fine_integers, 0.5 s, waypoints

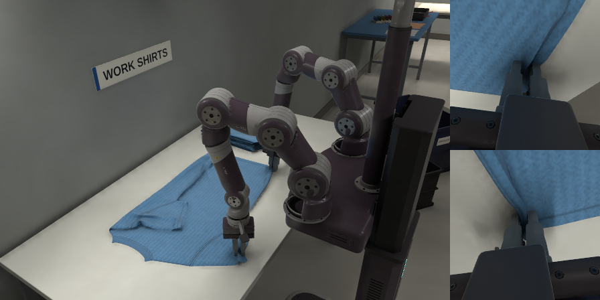R 383 -244 14, 6 0 -100, 100 0 6, 9. L 250 247 15, -1 0 -100, -84 -54 1, 12. Base. Camera -231 988 904, 50 -71 -50, -83 -56 -4
38268,-24426,1409,21964,21899,644,899,25003,24734,1457,27523,-15026,-132,1199,0,0,0

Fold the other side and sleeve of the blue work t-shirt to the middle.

38560,-24386,1232,21968,21914,639,599,25275,24951,1214,27528,-15026,-127,599,11,0,0
